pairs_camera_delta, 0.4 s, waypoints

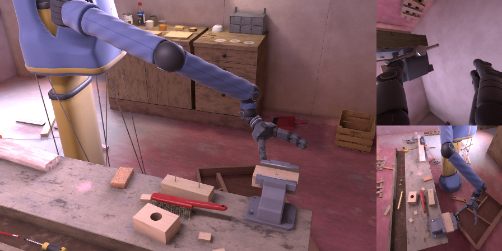R 392 114 1432, 46 65 -61, 88 -44 19, 152, tips 0 -94 176, 15 90 178, -15 91 178. Camera 1775, -3 -87 -49

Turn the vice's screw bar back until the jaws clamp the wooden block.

position x=+11 y=+55 z=+26 rotation rx=+0.0 ry=+0.3 rz=+0.2 thumb thumb_x=+0 thumb_y=-4 thumb_z=-2 index index_x=+0 index_y=+0 index_z=+0 middle middle_x=+0 middle_y=-1 middle_z=-1
